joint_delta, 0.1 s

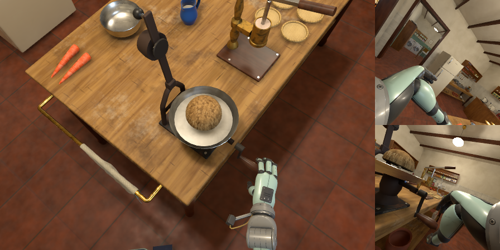R joints -27 44 31 107 31 -26 34, 474 -595 880, 59 -4 -80, 71 -43 55, 65, tips 15 6 125, 21 86 125, 4 87 125, -12 88 121. L joints 7 36 50 138 60 -78 78, 437 428 1197, 76 -61 -23, -64 -76 -10, 96, tips 15 12 123, 21 -106 124, 4 -106 125, -13 -107 122. Torso joints 392. Camera 253 -383 1785, 41 -2 -91, -11 -99 -3

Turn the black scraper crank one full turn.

R501502498496501502499499t500500500i500500500m500499500r500500500
